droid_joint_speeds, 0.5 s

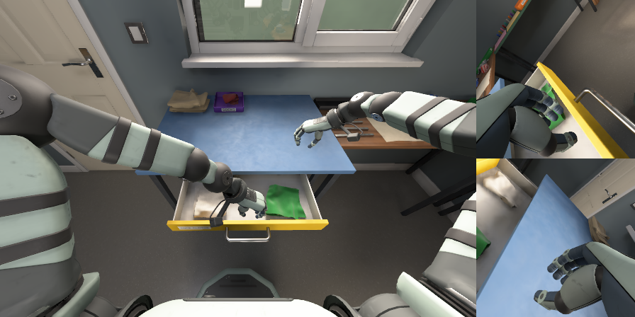R joints 136 39 26 80 9 -53 -88, 561 -247 919, 1 5 -100, 34 94 5, 28, tips 13 19 105, 18 60 105, 3 59 106, -11 60 102. L joints 138 11 46 127 6 -9 -64, 325 -40 845, -1 6 -100, 0 100 6, 29, tips 13 -19 104, 18 -60 105, 3 -60 105, -11 -60 102. Torso joints 596. Base. Head 0 49. Camera 132 -2 1327, 66 0 -75, 0 -100 0

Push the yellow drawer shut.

[0.00, 0.00, 0.00, 0.00, 0.00, 0.00, 0.00, 0.65, 0.000, 0.000, 0.000, 0.000, 0.000, 0.000, 0.000, 0.000, 0.000, 0.000, 0.000, 0.000, -0.07, -0.12, 0.15, 0.41, -0.01, 0.59, 0.17, 0.64, 0.000, 0.000, 0.000, 0.000, 0.000, 0.000, 0.000, 0.000, 0.000, 0.000, 0.000, 0.000, -0.001, 0.000, 0.000, 0.000, 0.00, 0.00]
